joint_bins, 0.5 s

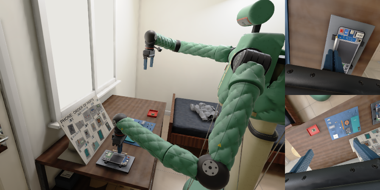R joints 93 22 -82 106 -86 98 -96, 681 82 504, 0 0 -100, 0 100 0, 110. L joints 11 51 -21 100 51 -91 29, 660 505 57, 0 0 -100, -14 99 0, 3. Torso joints 827. Camera 262 1160 720, 36 -86 -36, -91 -41 6

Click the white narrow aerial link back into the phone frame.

128 128 128 128 128 128 128 255 127 128 128 125 128 131 126 0 128
